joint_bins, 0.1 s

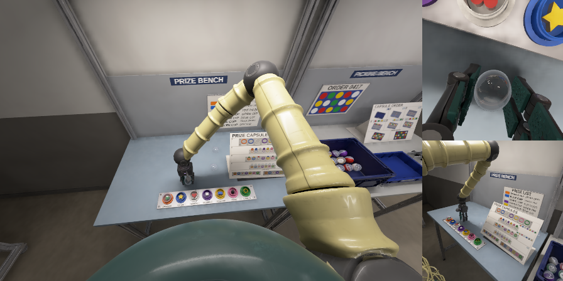R joints 105 7 41 110 90 41 -80, 584 55 35, 0 0 -100, 8 100 0, 42. Torso joints 836. Base. Camera 131 -14 826, 69 -12 -72, -17 -99 0

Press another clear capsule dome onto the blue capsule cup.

133 128 131 133 131 131 130 88 128 128 128 128
